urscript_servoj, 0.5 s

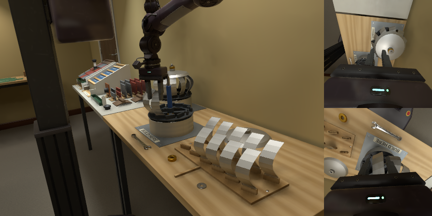R joints 80 18 -110 118 -73 -20 159, 288 -32 947, 1 1 -100, -50 87 1, 45. L joints 130 53 -138 96 -74 21 35, 496 358 1132, 0 0 -100, 100 0 0, 22. Torso joints 867. Base. Camera -114 -897 1183, 42 86 -29, 88 -46 -8
servoj([1.3904, 0.3221, -1.9165, 2.0623, -1.2794, -0.3554, 2.7684]) # right
rq_move(151) # right
servoj([2.2685, 0.9290, -2.4021, 1.6690, -1.2911, 0.3727, 0.6190]) # left
rq_move(205) # left
set_torso([0.867])
set_base([0.000, 0.000, 0.0000])

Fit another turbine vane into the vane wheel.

servoj([1.5457, 0.3984, -1.9313, 2.1752, -1.2666, -0.2435, 2.8489]) # right
rq_move(144) # right
servoj([2.2654, 0.9269, -2.4013, 1.6696, -1.2888, 0.3714, 0.6222]) # left
set_torso([0.868])
set_base([0.000, 0.000, 0.0001])
